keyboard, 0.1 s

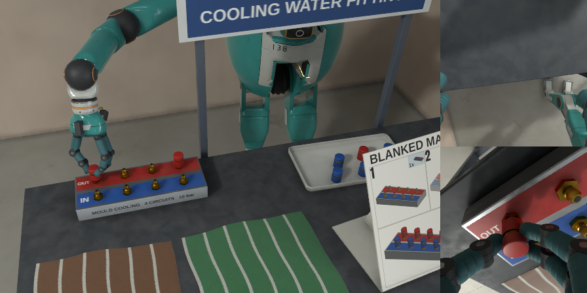R -317 796 868, 3 94 -33, 96 -11 -25, 15, tips 0 -17 145, 12 14 146, -12 15 146. L 723 611 1133, 1 99 -13, -100 0 -7, 126, tips 0 75 145, 12 -74 147, -12 -74 147. Base. Camera 877, 0 64 77, 100 1 0

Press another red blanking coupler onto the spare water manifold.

R> f2 x15
